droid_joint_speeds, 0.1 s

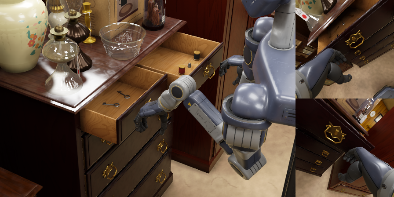R joints 59 17 45 99 43 -98 -70, 216 -576 -9, 29 -11 -95, 89 -34 31, 51, tips 15 14 124, 21 80 125, 4 80 126, -12 80 122, -28 82 109. L joints -89 37 55 106 -39 -88 5, 401 -68 40, -3 1 -100, -97 22 3, 50, tips 15 -14 125, 21 -80 126, 4 -79 125, -13 -80 121, -27 -82 109. Torso joints 558. Camera 38 1247 1067, 23 -80 -55, -96 -29 2

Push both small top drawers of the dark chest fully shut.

[0.00, -0.01, 0.00, -0.02, 0.00, 0.02, -0.01, 0.47, 0.000, 0.000, 0.000, 0.000, 0.000, 0.000, 0.000, 0.000, 0.000, 0.000, 0.000, 0.000, 0.000, 0.000, 0.000, -0.15, -0.19, 0.17, -0.09, 0.11, 0.22, 0.15, 0.47, 0.000, 0.000, 0.000, 0.000, 0.000, 0.000, 0.000, 0.000, 0.000, 0.000, 0.000, 0.000, 0.000, 0.000, 0.000, 0.006]
